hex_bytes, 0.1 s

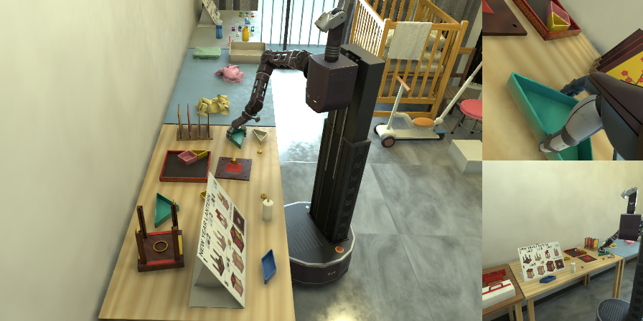R 5 1194 1853, -1 100 -1, -97 -1 -23, 73, tips 13 -2 105, 20 82 106, 5 87 105, -8 34 55, -18 33 49. Base. Camera 1226, 1 59 81, 100 -2 0

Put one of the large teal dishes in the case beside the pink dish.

8008008008008008004FA8018297F78007E78028007D480180080080080C8007E9800800800
